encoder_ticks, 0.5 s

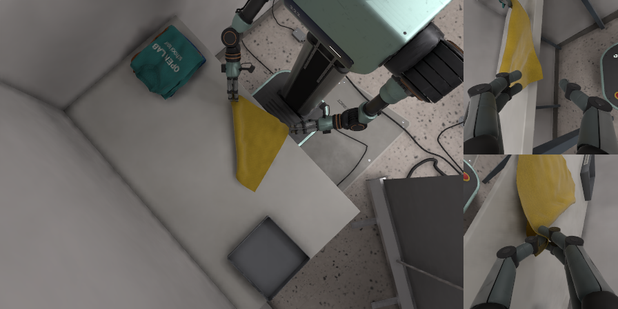R joints -34 5 86 80 -39 -97, 270 -143 51, 51 61 -60, 51 34 79, 0, tips 0 0 143, 12 4 148, -12 4 146. L joints -34 2 54 131 -50 -138, 152 110 2, 68 -58 -46, -57 -2 -82, 60, tips 0 39 146, 12 -38 147, -12 -38 146. Torso joints 942. Base. Camera 524 115 1322, -7 -7 -99, -74 67 0
1663,2109,3030,2955,1602,949,0,0,0,143,12,4,148,-12,4,146,1657,2074,2666,3533,1475,476,60,0,39,146,12,-38,147,-12,-38,146,942,0,0,2048

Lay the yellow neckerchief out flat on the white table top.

1663,2108,3030,2955,1603,949,0,0,23,127,12,-21,133,-12,-17,134,1678,2066,2651,3525,1482,479,60,0,39,146,12,-38,147,-12,-38,146,942,0,0,2048
